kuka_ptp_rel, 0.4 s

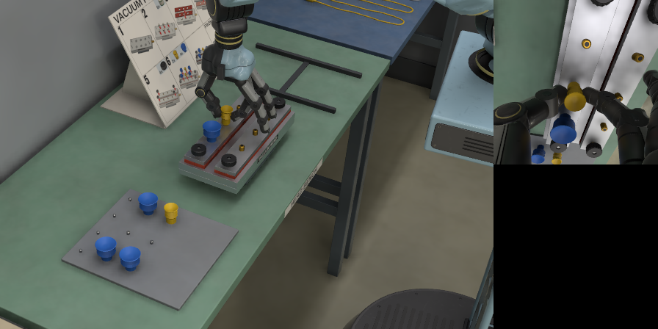R joints -46 55 -51 116 65 45 128, 627 67 113, -2 0 -100, -99 -10 2, 17, tips 0 -23 175, 30 97 175, 0 17 177, -30 96 175. Torso joints 663. Base. Camera 105 1472 1144, 25 -75 -62, -93 -35 5

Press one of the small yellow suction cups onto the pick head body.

PTP_REL {A1 0.46, A2 0.50, A3 0.72, A4 -0.01, A5 0.73, A6 -0.56, A7 -0.56}
GRIP(3.2)
